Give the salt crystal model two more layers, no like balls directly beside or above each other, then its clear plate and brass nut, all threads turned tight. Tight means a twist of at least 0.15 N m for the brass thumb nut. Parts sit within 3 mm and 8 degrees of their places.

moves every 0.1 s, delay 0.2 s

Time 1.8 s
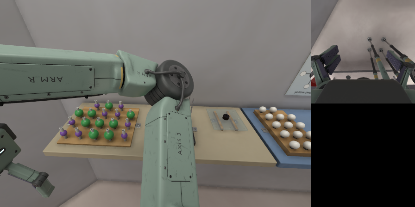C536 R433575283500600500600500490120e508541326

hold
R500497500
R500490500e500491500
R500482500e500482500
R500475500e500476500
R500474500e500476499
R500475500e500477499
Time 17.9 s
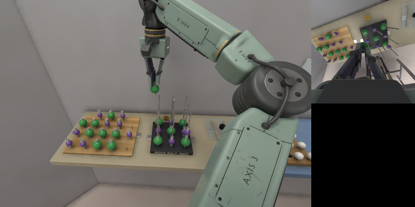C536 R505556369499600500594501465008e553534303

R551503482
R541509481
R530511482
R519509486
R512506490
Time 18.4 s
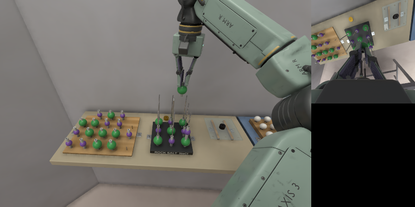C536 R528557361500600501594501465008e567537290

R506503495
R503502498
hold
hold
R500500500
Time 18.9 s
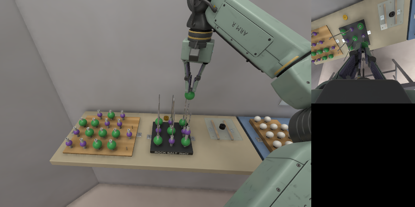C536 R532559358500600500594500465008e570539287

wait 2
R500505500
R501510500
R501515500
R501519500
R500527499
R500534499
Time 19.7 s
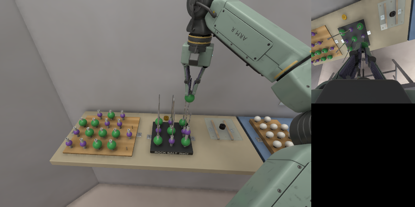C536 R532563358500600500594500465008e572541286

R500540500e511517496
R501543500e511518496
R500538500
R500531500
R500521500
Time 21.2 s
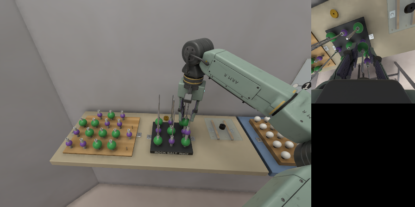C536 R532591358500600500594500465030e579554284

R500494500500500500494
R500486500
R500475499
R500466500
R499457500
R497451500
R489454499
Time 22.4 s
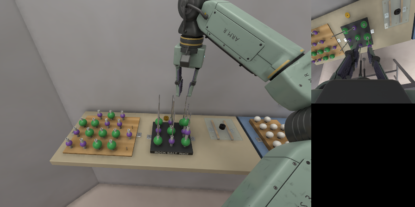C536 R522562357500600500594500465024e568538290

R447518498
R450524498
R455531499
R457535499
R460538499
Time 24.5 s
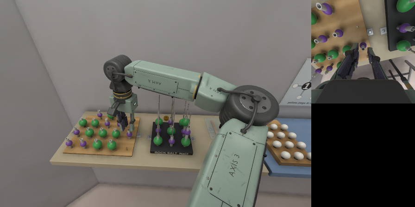C536 R473603356500600500594500465024e553552314

R501509500
R500506500
R500503500
R500502500
R500501500500500500484
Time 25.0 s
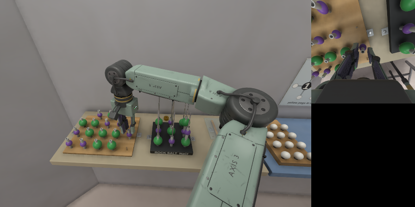C536 R473608356500600500594500465024e553554314

hold
hold
hold
hold
hold
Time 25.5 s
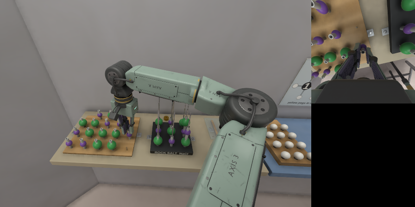C536 R473608356500600500594500465009e553554314

hold
hold
R500494500
R500486500
R501474500
R503465501
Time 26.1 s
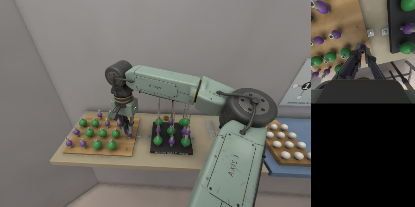C536 R473606356500600500594500465008e553553314

R509456503
R514450504
R521449505
R527452507
R534456509
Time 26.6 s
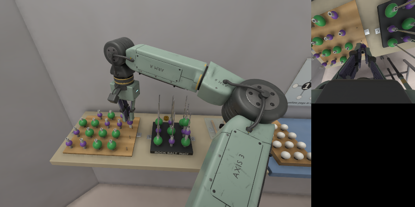C536 R477585357500600500594500465008e553544310

R539460510
R544466512
R548472513
R550480513
R554486514
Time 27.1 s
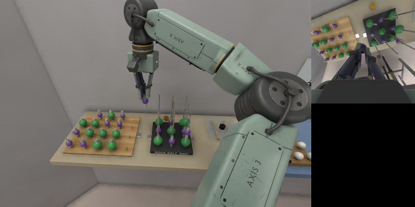C536 R496565362499600500594501465008e557539304

R554493514e512500488
R551498514e510500489
R543500511e508500492
R534500509e505500494
R523500506
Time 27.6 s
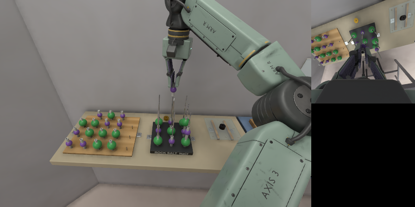C536 R523559369499600500594501465008e562539298

R515500504
R508500502
R504501502
hold
R500500500
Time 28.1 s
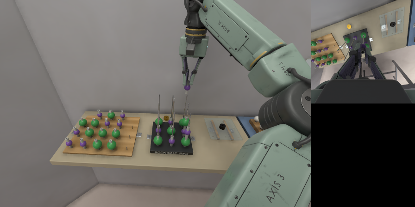C536 R532559371500600500594500465008e563540297

hold
hold
R500505500
R500510500
R500516500
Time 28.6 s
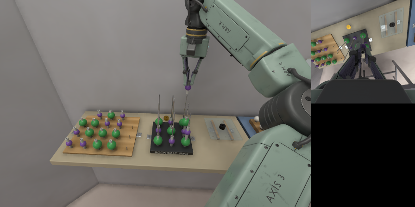C536 R533559371500600500594500465008e564540297

R500520500
R500528500
R501534500
R501541500
R500543500
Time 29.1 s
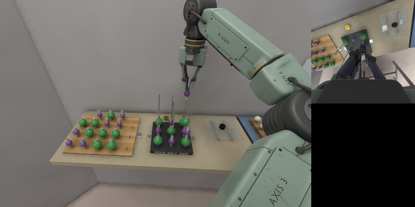C536 R533570371500600500594500465008e568546296

R500538500
R500529500
R500521500
R500512500
R500507500
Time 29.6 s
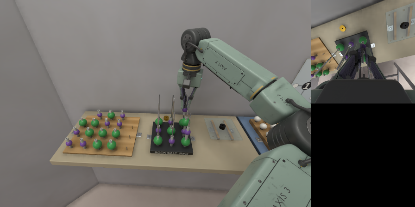C536 R533589371500600500594500465008e573555295

R500504500500500500521
hold
hold
hold
hold
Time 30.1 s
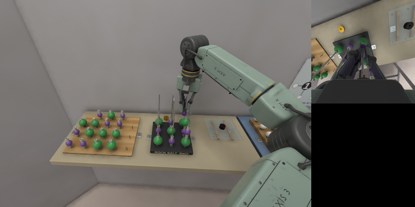C536 R533592371500600500594500465016e574556295

hold
hold
hold
R500494500500500500494
R500486500
R500475500
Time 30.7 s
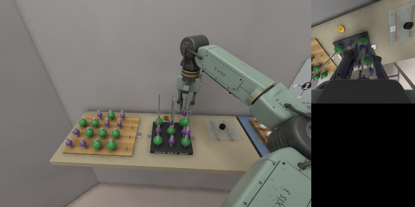C536 R533591371500600500594500465029e573555295

R500466500
R497457499
R493455497
R483462493
R472471489
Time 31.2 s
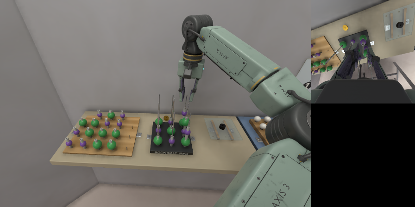C536 R532573371500600500594500465024e569547296

R460482485e488483502
R452489481
R449496480
R449501480
R448508480
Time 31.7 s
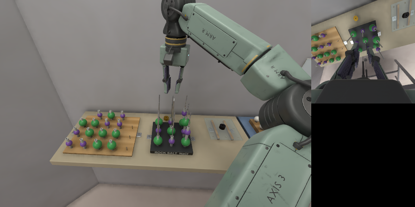C536 R511564363501600501594500465024e562539298

R449514480
R453522481
R456527482
R456531482e488502512
R455532483e486510519
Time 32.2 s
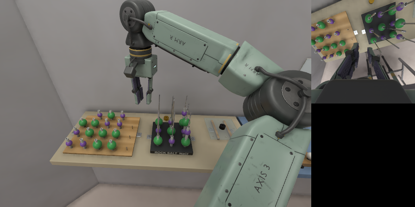C536 R486572353501600500594499465024e556538303

R457531483e484518525
R458532484e482517524
R461533485e481511519
R465534486
R476533490
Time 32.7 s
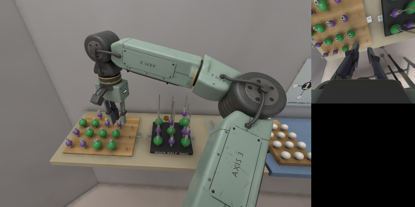C536 R464588345501600500594499465024e548543314

R487529495
R496521498
R499514500
R500508500
R500505500
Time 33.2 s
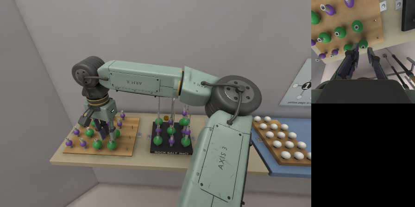C536 R457601342500600500594500465024e544548318

hold
hold
hold
R501504501
R501508501
R501510500
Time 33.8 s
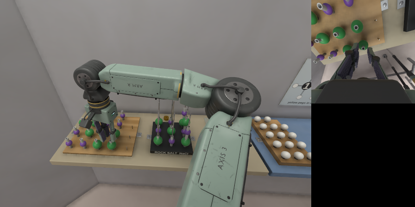C536 R457603342500600500594500465024e545549318

R500508500
R500506500
R500504500
hold
hold
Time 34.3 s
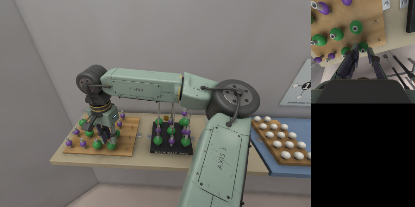C536 R458607342500600500594500465024e545551319

R500500500500500500485
hold
hold
hold
hold
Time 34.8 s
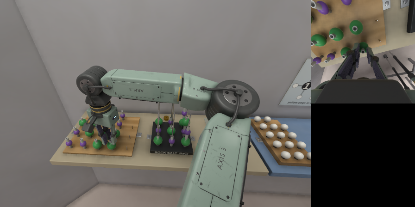C536 R458607342500600500594500465012e545551319

R500500500500500500497
hold
hold
hold
hold
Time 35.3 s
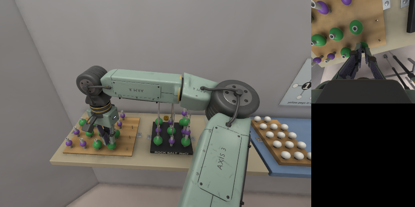C536 R458607342500600500594500465008e545551319

R500494500
R501487500
R503477501
R508469501
R517461501
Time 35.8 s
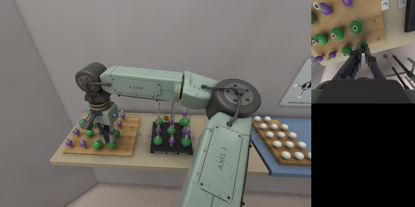C536 R458602342500600500594500465008e545549318

R527457501
R533457501
R535459502
R535459502
R535459502
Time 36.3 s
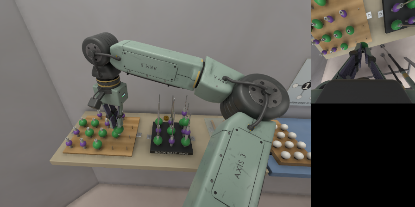C536 R471581343500600500594500465008e553542309

R537459502e513488480
R538462502e513489480
R543467502
R546474502
R549485502e520501478
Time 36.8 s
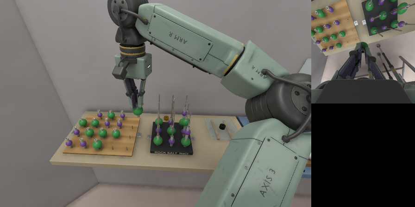C536 R491561344499600500594501465008e561538299

R549493503e520500474
R541501502e518501477
R531504502e513503483
R522505501e509503489
R513504501e506502493
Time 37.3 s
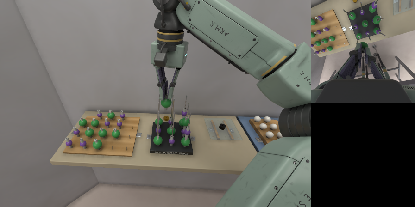C536 R513558345500600500594500465008e570539288

R507502500
R504501500
hold
hold
hold
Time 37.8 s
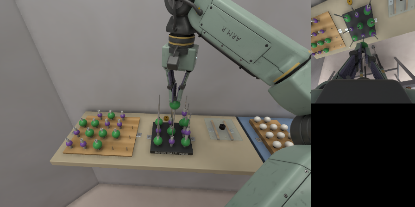C536 R517559345500600500594500465008e572540286

R500504500
R500510501
R500516501
R500520500
R500527500
R500534500e509514496
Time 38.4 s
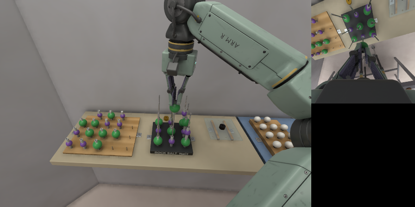C536 R517565345500600500594500465008e573543286

R500540500e509506488
R500543500e509506488
R500537500e508509493
R500530500
R500520500
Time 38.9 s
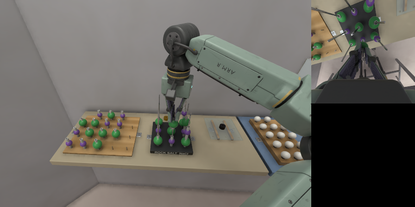C536 R517584345500600500594500465008e578548282

R500512500
R500507500
R500504500500500500522
hold
hold
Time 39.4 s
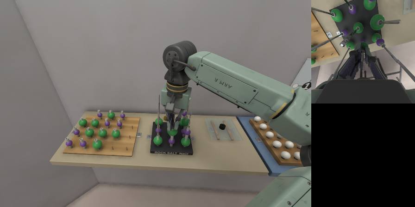C536 R517591345500600500594500465008e579551282

hold
hold
hold
hold
hold
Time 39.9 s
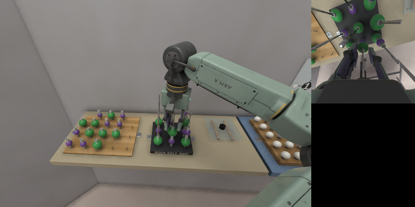C536 R517591345500600500594500465030e579551282

R500493500500500500494
R500485500
R500472500
R500463500
R498458500
R495459502
R486468507
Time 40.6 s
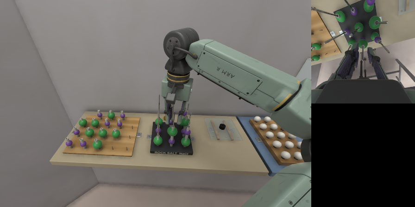C536 R517579345500600500594500465024e576545283

R475482512
R463500518e477488524
R455512521
R453521522
R452525523
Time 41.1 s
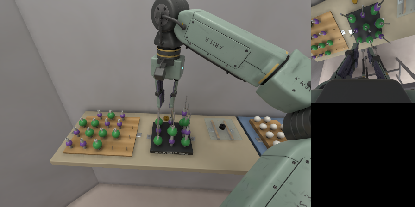C536 R505569351500600500594500465024e565538293

R451528523
R451528523
R452527522
R451528523
R454528522
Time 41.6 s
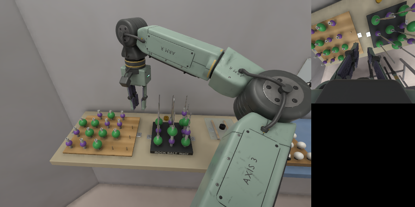C536 R481581362501600499594499465024e549541311

R456531520
R468532514
R481532509
R493526504
R498518502
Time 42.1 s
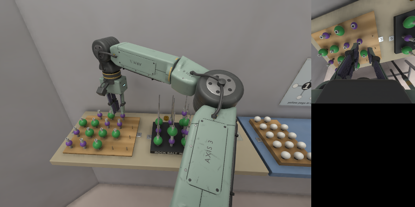C536 R460596371501600499594499465024e535548322

R500510500
R501505500
hold
hold
R500500500
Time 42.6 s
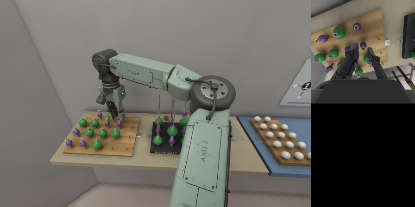C536 R459603372500600500594500465024e535550323

hold
R500501500
R500505500
R500509500e501501500
R500510500e501501500
R500508500
R500506501
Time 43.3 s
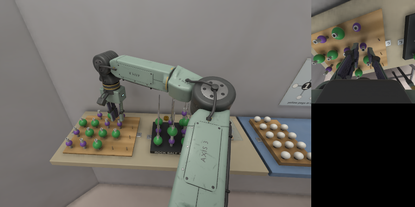C536 R459606372500600500594500465024e535551323

R500504501
hold
hold
R500500500500500500484
hold
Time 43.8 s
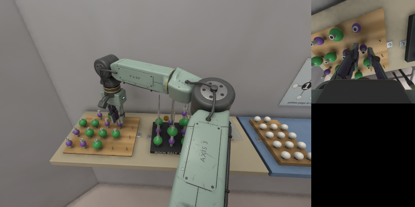C536 R459608372500600500594500465024e536551324

hold
hold
hold
hold
hold
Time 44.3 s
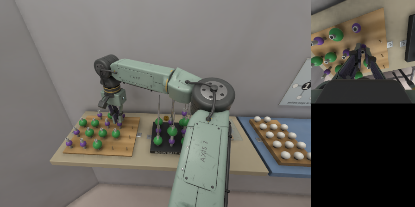C536 R459608372500600500594500465009e536551324

hold
R500494500
R501487499
R504477499
R509469498
R519463496
R529461493
